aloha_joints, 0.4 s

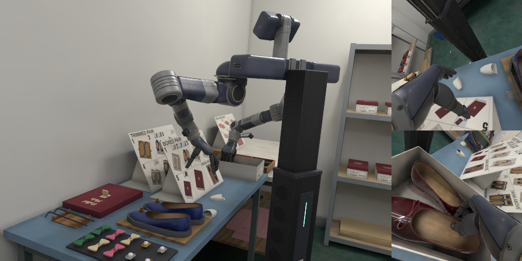R joints 27 67 -101 33 118 -80 -120, 525 -210 47, 2 -5 -100, -48 88 -6, 4, tips 15 33 124, 16 60 125, 6 44 72, -10 40 65, -22 40 58. L joints 93 90 -125 129 100 -61 -104, 192 243 163, 14 4 -99, 60 79 12, 96, tips 15 12 123, 21 -106 124, 4 -106 125, -13 -107 122, -28 -104 102. Torso joints 698. Base. Camera -919 1043 553, 81 -56 -16, -56 -83 6
[1.623, 1.569, -2.180, 2.249, 1.753, -1.069, -1.810, 1.00, 0.015, 0.012, 0.123, 0.021, -0.106, 0.124, 0.004, -0.106, 0.125, -0.013, -0.107, 0.122, -0.028, -0.104, 0.102, 0.472, 1.171, -1.758, 0.570, 2.059, -1.392, -2.091, 0.04, 0.015, 0.033, 0.124, 0.016, 0.060, 0.125, 0.006, 0.044, 0.072, -0.010, 0.040, 0.065, -0.022, 0.040, 0.058, 0.698, 0.000, 0.000, 0.000]

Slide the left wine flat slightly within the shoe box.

[1.623, 1.569, -2.180, 2.249, 1.753, -1.069, -1.810, 1.00, 0.015, 0.012, 0.123, 0.021, -0.106, 0.124, 0.004, -0.106, 0.125, -0.013, -0.107, 0.122, -0.028, -0.104, 0.102, 0.491, 1.189, -1.754, 0.611, 2.053, -1.398, -2.064, 0.05, 0.015, 0.033, 0.124, 0.016, 0.060, 0.125, 0.006, 0.044, 0.074, -0.010, 0.040, 0.066, -0.021, 0.040, 0.059, 0.698, 0.000, 0.000, 0.000]
